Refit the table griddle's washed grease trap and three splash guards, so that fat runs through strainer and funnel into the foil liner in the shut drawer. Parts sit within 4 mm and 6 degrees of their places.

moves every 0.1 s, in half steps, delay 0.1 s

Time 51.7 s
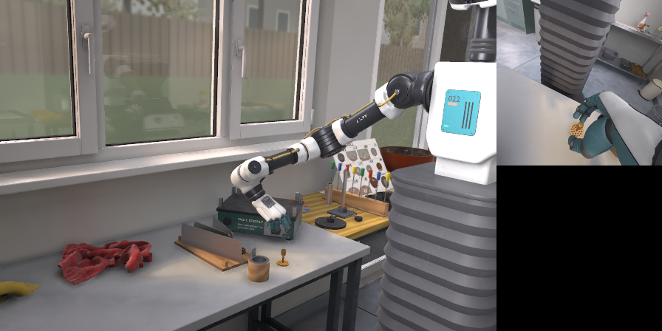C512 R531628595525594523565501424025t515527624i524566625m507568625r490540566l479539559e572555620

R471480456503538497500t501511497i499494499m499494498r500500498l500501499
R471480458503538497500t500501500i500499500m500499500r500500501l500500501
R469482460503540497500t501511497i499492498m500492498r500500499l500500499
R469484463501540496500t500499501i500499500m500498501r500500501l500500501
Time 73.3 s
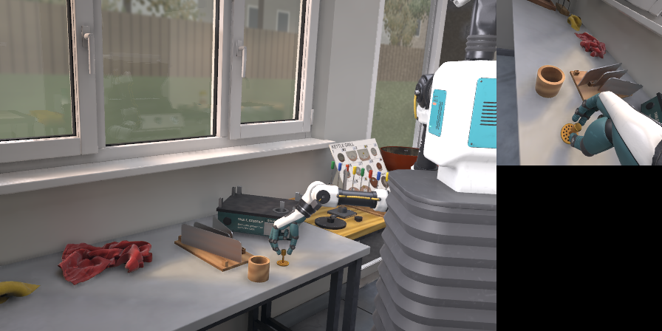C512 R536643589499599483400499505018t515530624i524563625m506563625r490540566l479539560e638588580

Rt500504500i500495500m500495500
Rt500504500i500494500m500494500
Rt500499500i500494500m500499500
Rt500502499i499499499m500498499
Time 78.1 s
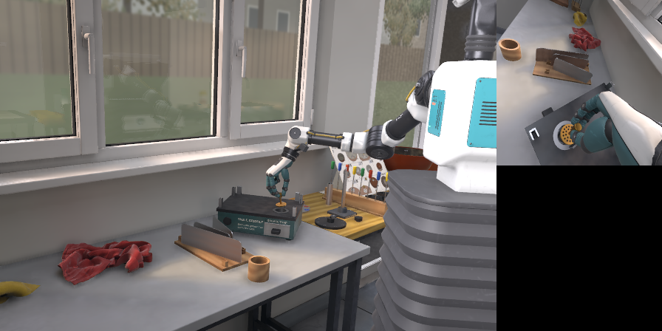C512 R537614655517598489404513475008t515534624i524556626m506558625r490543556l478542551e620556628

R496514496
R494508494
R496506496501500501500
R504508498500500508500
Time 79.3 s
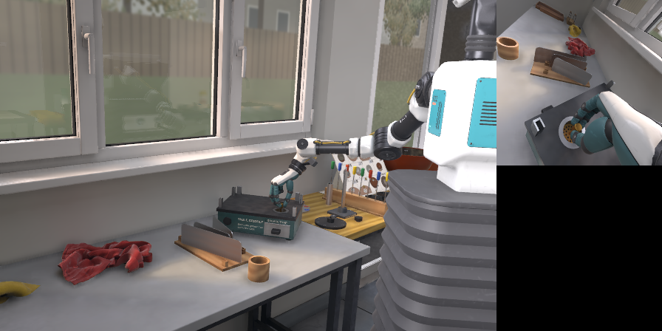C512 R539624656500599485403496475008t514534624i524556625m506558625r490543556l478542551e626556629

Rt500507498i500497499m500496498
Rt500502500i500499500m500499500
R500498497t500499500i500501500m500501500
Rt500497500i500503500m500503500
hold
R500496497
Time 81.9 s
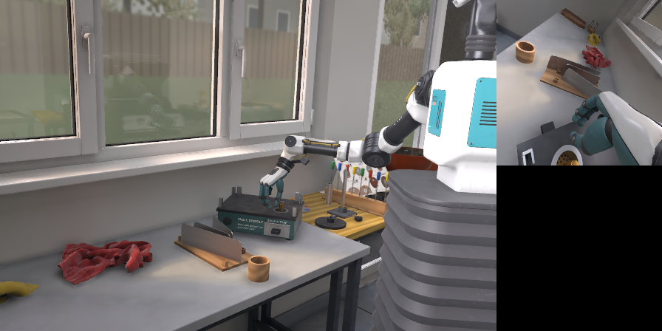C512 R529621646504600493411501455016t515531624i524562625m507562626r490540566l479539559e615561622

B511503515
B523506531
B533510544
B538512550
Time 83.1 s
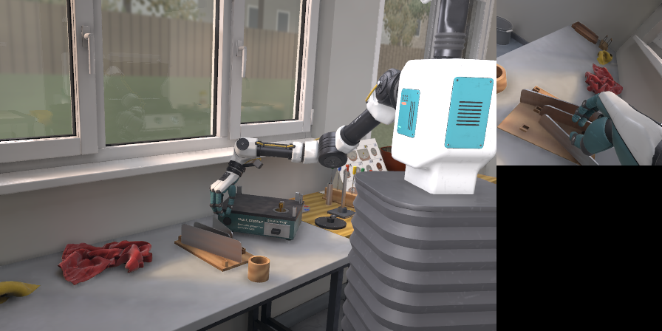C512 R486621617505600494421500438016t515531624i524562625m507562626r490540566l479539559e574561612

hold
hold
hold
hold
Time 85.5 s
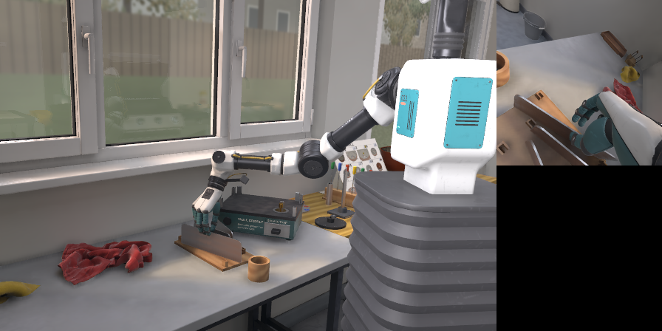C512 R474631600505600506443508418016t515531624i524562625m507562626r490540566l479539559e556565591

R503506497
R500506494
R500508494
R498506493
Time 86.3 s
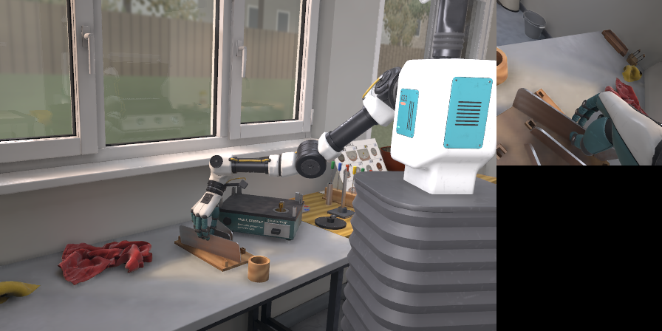C512 R473635599505600506443508418016t515531624i524563625m507562626r490540566l479539559e554565589

hold
Rt500504500i500495500m500494500
hold
Rt500504500i500494500m500494500
Rt500504500i500494499m500494499
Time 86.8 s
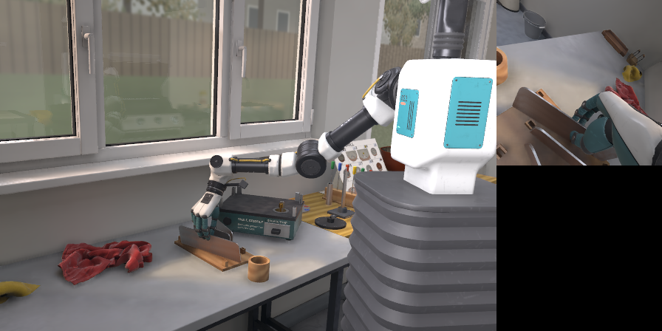C512 R473635599505600506443508418010t515534624i524559626m507559626r490540566l479539559e554565589

Rt500504500i500494499m500494499
Rt500504500i500495500m500495500
Rt500501500m500499500
Rt500506498i499499499m499498498r500500499
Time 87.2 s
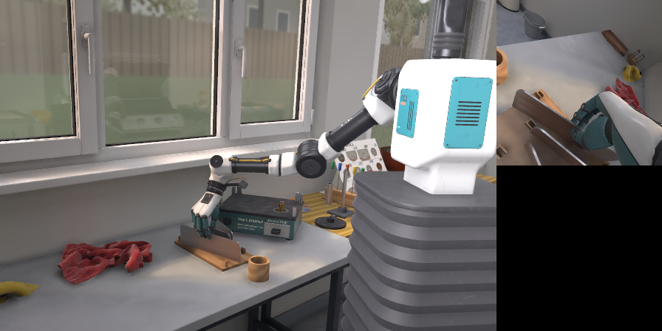C512 R473635599505600506443508418001t515537625i524553625m507553626r490540566l479539559e554565589

Rt501512496i498497498m499495497r500500497l500500497
Rt502516494i498495497m499493496
Rt502514494i498494497r500500497l501500497
Rt502514495i498493497m499492496r500500497l501501498
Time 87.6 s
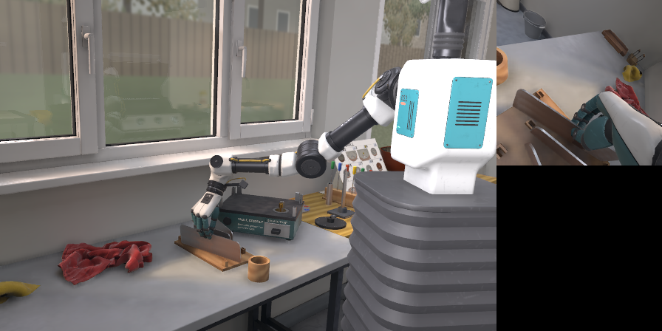C512 R473635599505600506443508418000t515540624i523553625m506553625r490540563l479540557e554565589

Rt501513495l501501498
Rr500500497l500500498
Rr500500497l500500498
hold
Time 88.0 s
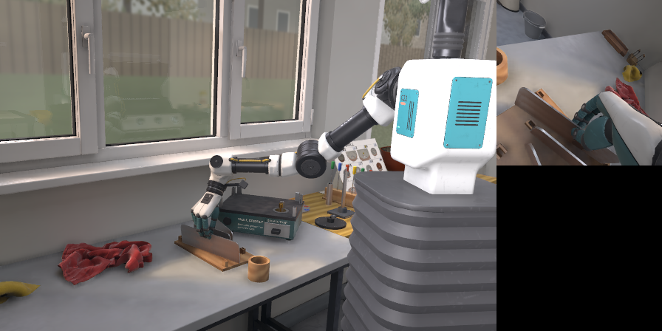C512 R473635599505600506443508418000t515539624i523553625m506552625r490540561l479540555e554565589

Rr500501497l500501498
hold
R503492497
Rr500501499l500501499
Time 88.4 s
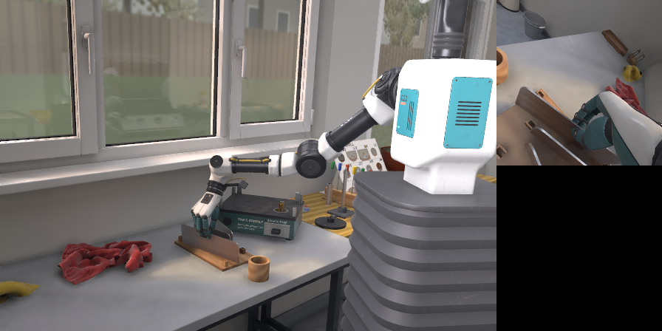C512 R473635599505600506443508418000t515539624i523553625m506552625r490541557l478541552e554565589

R504494498
hold
Rr499501499
Rl501499501
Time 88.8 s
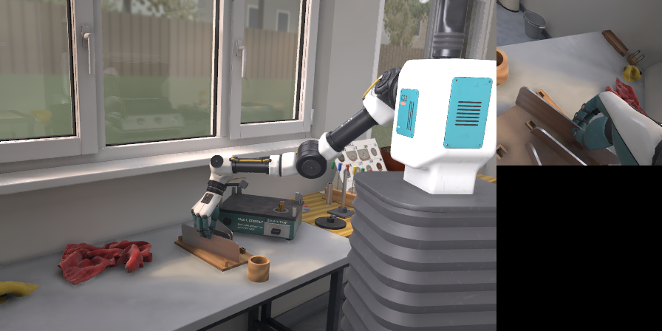C512 R473635599505600506443508418000t515539624i523553625m506552625r490542557l478542551e554565589

hold
hold
Rl501499501
hold
Rl501499501
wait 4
R503478497
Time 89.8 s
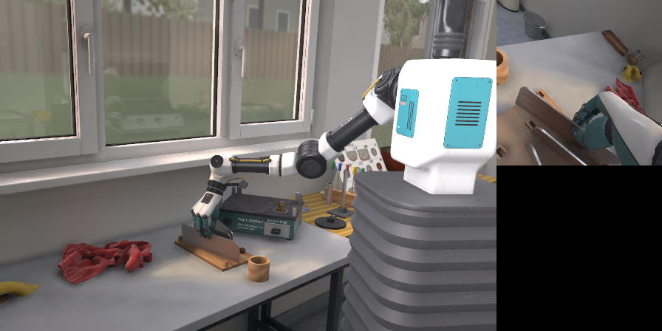C512 R473635599505600506443508418000t515539624i523553625m506552625r490542556l479540553e554565589

R503458497
R503438500
R504426501
R503414503
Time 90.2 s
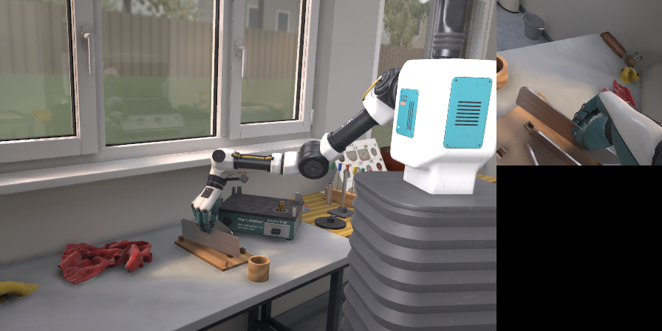C512 R473628599504600506443508418000t515539624i523553625m506552625r490542556l479540553e557566591

R504410507500504500500
R509416525499518501500
R514428546499532501500
R514442558499540501500
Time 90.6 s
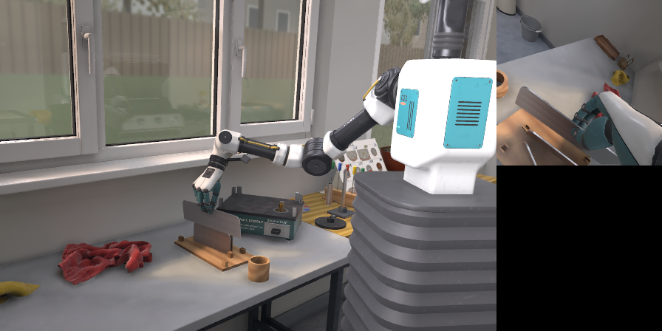C512 R474610603504600506437507423000t515539624i523553625m506552625r490542556l479540553e564563602

R510454556497540503500
R506464555497540503500
R504472554499540501500
R504478551499540501500
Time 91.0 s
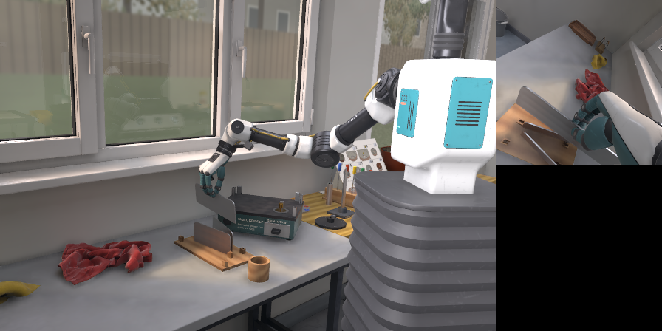C512 R476602613504600503419505441000t515539624i523553625m506552625r490542556l479540553e569559610

R503482549499540501500
R504486548500540503500
R504488548501540501500
R506490547501540501500
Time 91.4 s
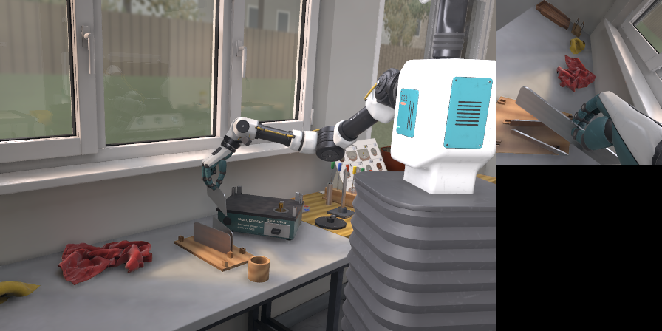C512 R476599624504600501406504467000t515539624i523553625m506552625r490542556l479540553e574556616

R507490545500540503500
R508492544500540503500
R508492544501540501500
R510494542501540501500
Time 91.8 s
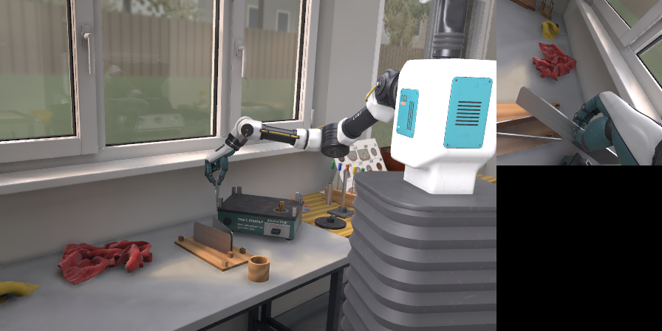C512 R477598634503600500400503495000t515539624i523553625m506552625r490542556l479540553e578554619

R511494541501540501500
R514494541501540501500
R515492539501540501500
R518494539501540501500
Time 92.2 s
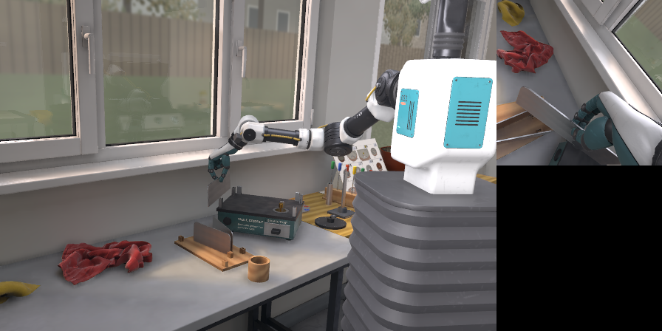C512 R479598643502600500403502523000t515539624i523553625m506552625r490542556l479540553e581553621

R518492539500540503500
R521494539501540501500
R522492538501540501500
R525490538501540501500
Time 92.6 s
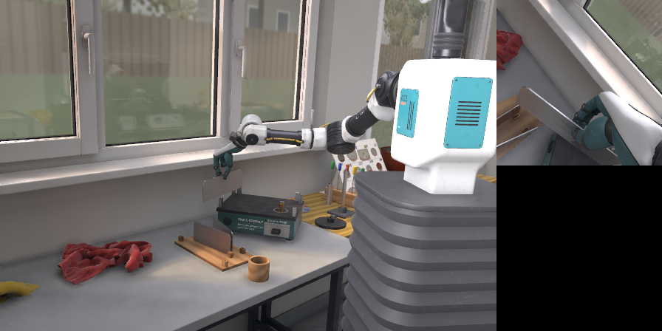C512 R482597652500600500414500550000t515539624i523553625m506552625r490542556l479540553e583552622

R527490539501540501500
R529490539501540501500
R532492536501540501500
R535490539503540500500
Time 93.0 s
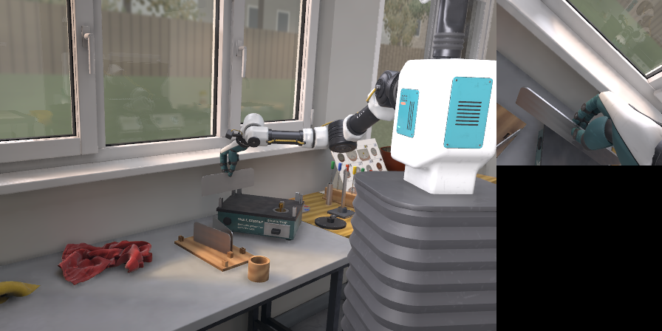C512 R487596660499600500431499573000t515539624i523553625m506552625r490542556l479540553e585550624

R538490539501540499500
R542490540501540499500
R543492538501540501500
R548492543503540500500
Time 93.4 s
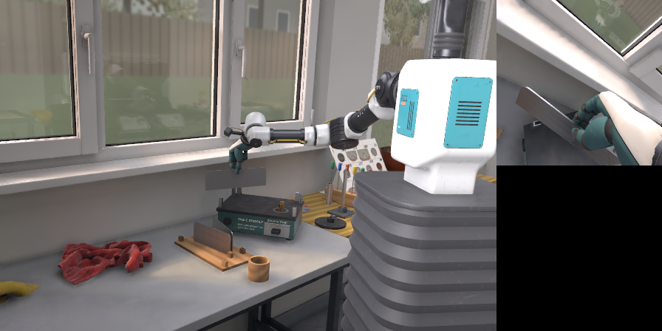C512 R495595669499600501455499589000t515539624i523553625m506552625r490542556l479540553e586548626

R552492544503540500500
R556494548503540500500
R561498549503540500500
R569504555503540500500
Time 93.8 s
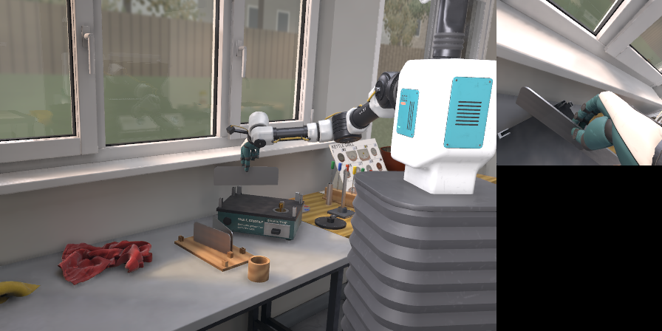C512 R505595679499600503482497598000t515539624i523553625m506552625r490542556l479540553e589543629

R577510559503540500500
R577516562503536500500
R575522560501530499500
R558522547501522499500
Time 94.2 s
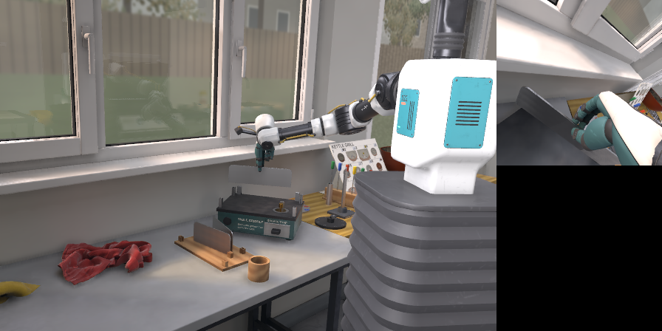C512 R520598692500600505510495599000t515539624i523553625m506552625r490542556l479540553e592537632

R540516530501514499500
R520508511
hold
R504494496
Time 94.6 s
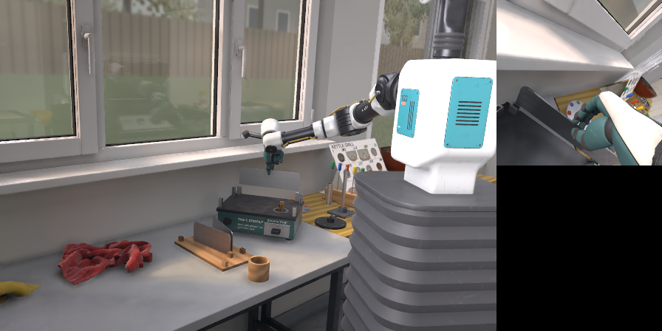C512 R528603700502600505521495598000t515539624i523553625m506552625r490542556l479540553e593538632

hold
hold
hold
hold
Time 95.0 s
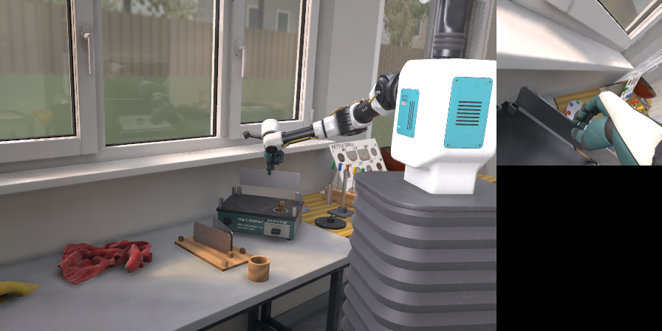C512 R528603699502600505521494598000t515539624i523553625m506552625r490542556l479540553e593538632

R501494496
hold
hold
hold
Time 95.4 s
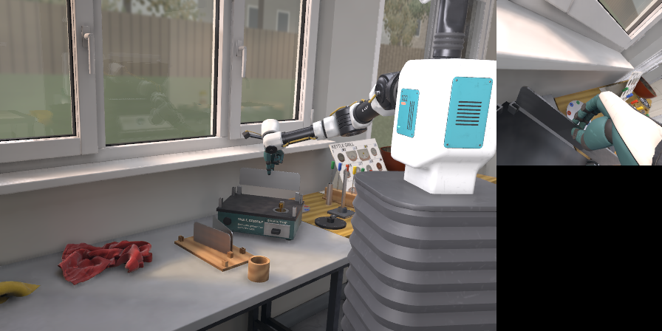C512 R528603699502600505521494598000t515539624i523553625m506552625r490542556l479540553e593538632

R500500494501500501500
R497506494503498500500
R497508494
R498504496
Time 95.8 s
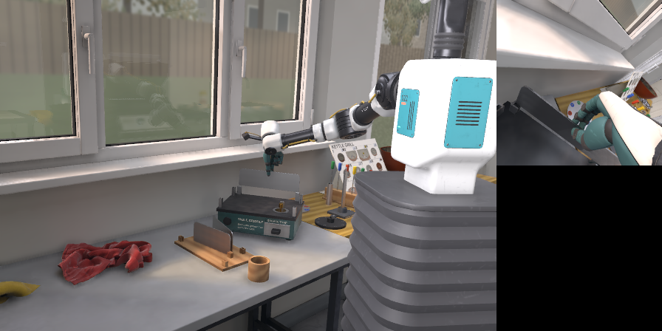C512 R528604699502600506520494598000t515539624i523553625m506552625r490542556l479540553e592540631

R501500496
R503496494
R503496491
R501496490
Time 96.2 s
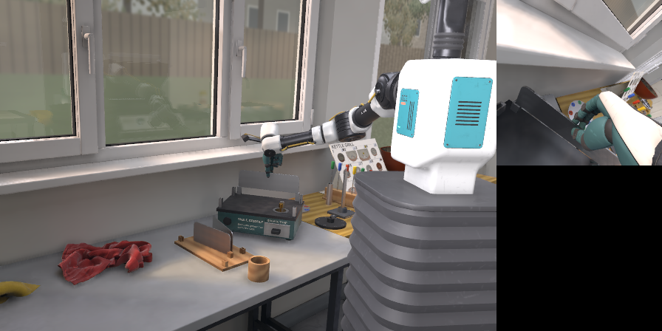C512 R527605699502600506520493598000t515539624i523553625m506552625r490542556l479540553e592543630

R503500494
R503508500
R503520500
R501528499
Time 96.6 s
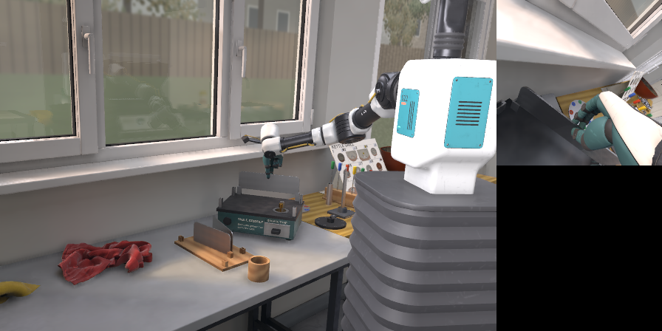C512 R527607699502600506520493598000t515539624i523553625m506552625r490542556l479540553e591544629

R501528499
R503522497
R501510496
hold
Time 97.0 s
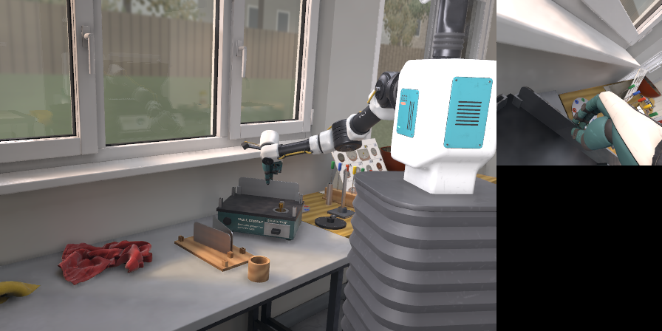C512 R528613699502600506520493598000t515539624i523553625m506552625r490542556l479540553e588550625

hold
hold
Rt501510496i499495498m500495497l500499501
Rt500503499i500498499m500498499
Rt500499500i500501500m500501500l500501500
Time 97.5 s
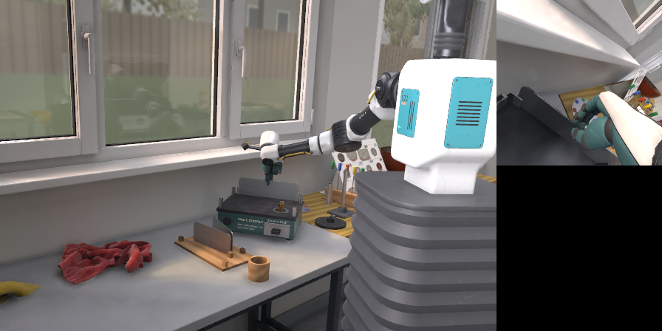C512 R527614699502600506520493598000t515539624i523553625m506552625r490542556l479540553e588551624

Rt500497500i500503500m500503500l500501500
Rt500495500i500505500m500505500
Rt500494500i500507500m500509500r500498504l501500502
Rt500496501m500507501r500499504l501500503
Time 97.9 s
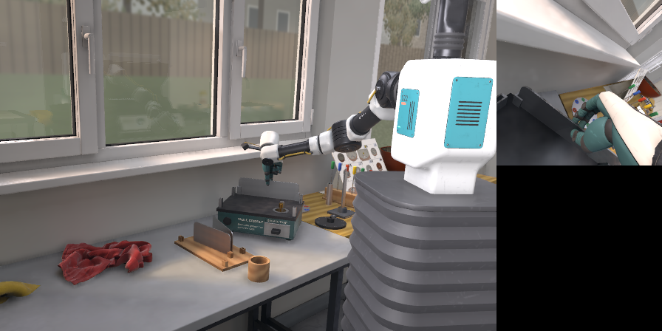C512 R527614699502600506520493598009t515534624i523558625m506557625r490542557l478540553e588551624

Ri501503501r500498507l501500503
Rm500501500l500500503
Rr500499505
Rr500500502l500500502
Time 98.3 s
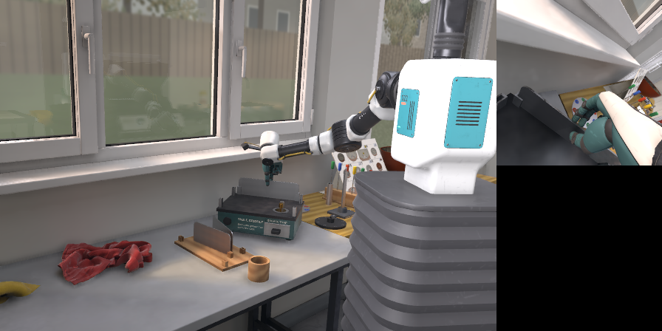C512 R527614699502600506520493598014t515532625i524561626m506562625r490540563l478540557e588551624

Rr500500502
R503492497
R503476497l501500501
R498458496
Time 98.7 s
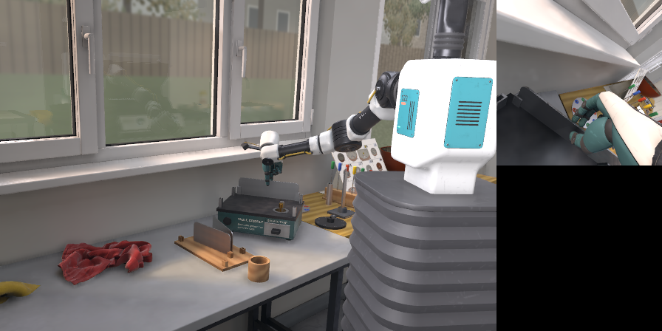C512 R528613699502600506520493598014t515532625i524561626m506562625r490540565l478540558e588551625

R483452483500490497500l501499501
R467456471498478496500
R454460462500468494500
R448466456500462494500
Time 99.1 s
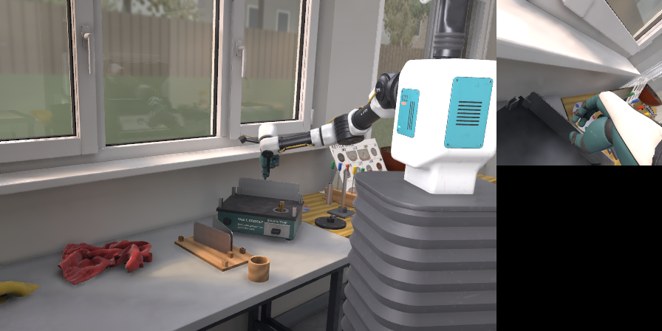C512 R523605696503600506510493599014t515532625i524561626m506562625r490540566l479539559e590545628

R449474452500460494500
R453480450500460494500
R458488452500460494500
R460492452500458494500
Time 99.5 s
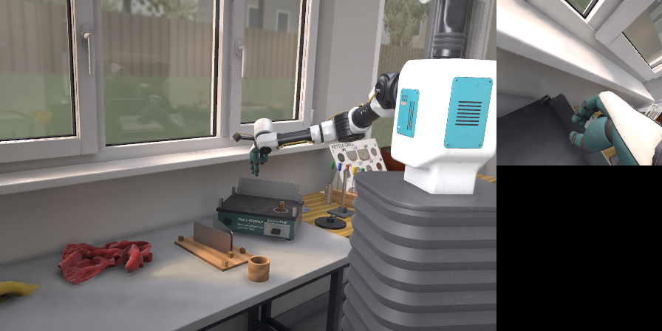C512 R511600685506599508478493597014t515532625i524561626m506562625r490540566l479539559e591543629

R463498451503460494500
R465500450503460494500
R466502449501460496500
R468502450501460496500
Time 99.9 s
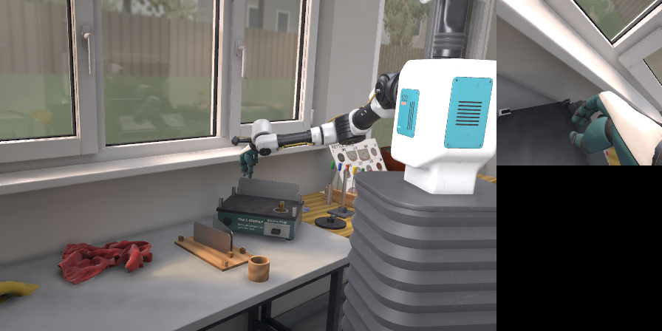C512 R504601677507599511454494588014t515532625i524561626m506562625r490540566l479539559e592545628

R472506451503460494500
R472508451503460494500
R473508450503460497500
R475510448503460497500
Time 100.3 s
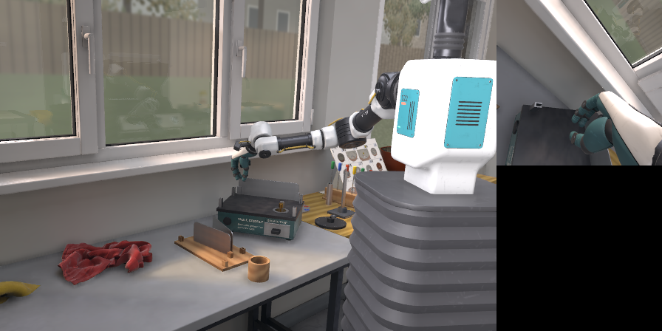C512 R498602667507599515430494571014t515532625i524561626m506562625r490540566l479539559e592548627

R477510451503460497500
R477510451504460498500
R477510451504460498500
R479512450504460498500
